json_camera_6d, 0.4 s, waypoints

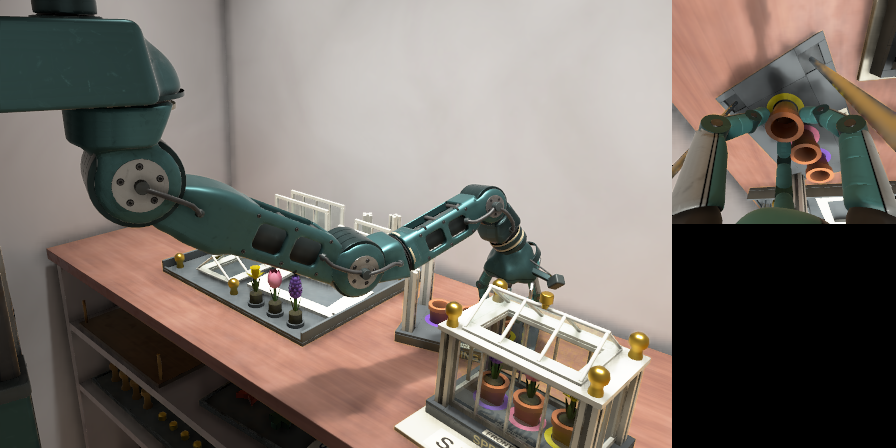R 315 175 1047, -1 91 42, -100 3 -9, 40, tips 0 -28 152, 25 15 152, -24 14 152. Base. Camera 573, 2 -94 -34
{"arm": {"position": [0.315, 0.175, 1.047], "rotation": [0.094, 0.415, -0.905, -0.995, 0.026, -0.092], "gripper": 0.040, "thumb": [0.000, -0.028, 0.152], "index": [0.025, 0.015, 0.152], "middle": [-0.024, 0.014, 0.152]}, "base": [0.000, 0.000, 0.000]}

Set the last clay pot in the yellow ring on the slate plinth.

{"arm": {"position": [0.315, 0.179, 1.048], "rotation": [0.094, 0.415, -0.905, -0.995, 0.026, -0.091], "gripper": 0.025, "thumb": [0.000, -0.020, 0.150], "index": [0.016, 0.006, 0.149], "middle": [-0.013, 0.008, 0.147]}, "base": [0.000, 0.000, -0.001]}
